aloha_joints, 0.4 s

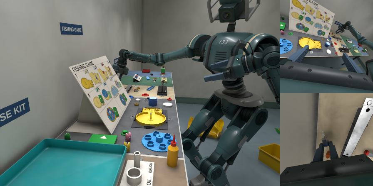R joints 59 48 -46 74 -123 87 109, 591 -404 57, 28 -5 -96, -96 7 -29, 18. L joints -4 37 42 143 -77 85 -2, 325 238 237, 54 -76 -36, -72 -64 27, 110. Torso joints 310. Base. Camera 832 844 374, -30 -90 -30, -95 31 1
[-0.077, 0.654, 0.739, 2.489, -1.348, 1.478, -0.042, 1.00, 1.022, 0.842, -0.796, 1.291, -2.142, 1.518, 1.895, 0.17, 0.310, 0.000, 0.000, 0.000]

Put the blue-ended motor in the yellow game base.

[-0.077, 0.654, 0.739, 2.489, -1.348, 1.478, -0.041, 1.00, 0.952, 0.957, -0.819, 1.814, -2.315, 1.425, 1.963, 0.09, 0.310, 0.000, 0.000, 0.000]
